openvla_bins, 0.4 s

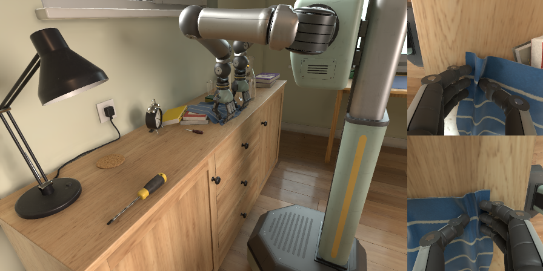R 198 -162 1312, 5 91 42, 86 18 -48, 16, tips 0 -18 145, 23 16 146, 0 16 146, -23 14 147. L 97 -84 1161, 5 91 42, -86 -17 48, 13, tips 0 16 144, 23 -14 146, 0 -15 146, -23 -17 146. Base. Camera 667, -6 -90 -43

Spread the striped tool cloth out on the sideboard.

124 127 130 128 128 128 7 128 131 128 128 126 128 128 125 128 128 124 128 126 127 129 128 128 128 1 128 125 128 128 133 128 128 131 128 128 132 128 128 128 128
